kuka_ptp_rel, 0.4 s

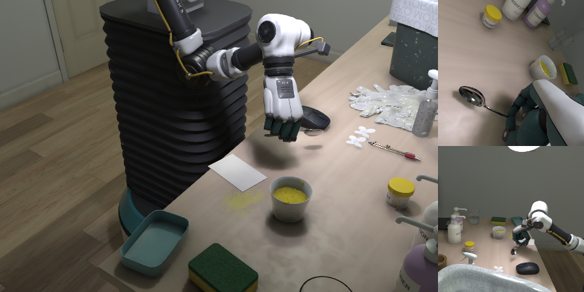R joints 23 -9 108 -31 -102 30, 471 -251 40, -15 5 -99, 72 -68 -14, 0, tips 17 37 106, 19 49 107, 6 45 63, -10 42 56, -22 42 51. Torso joints 249. Camera 795 -957 546, -47 68 -57, 82 57 0

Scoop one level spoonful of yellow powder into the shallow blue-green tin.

PTP_REL {A1 0.92, A2 0.12, A3 1.28, A4 0.43, A5 -1.09, A6 -3.80}
GRIP(0.3)
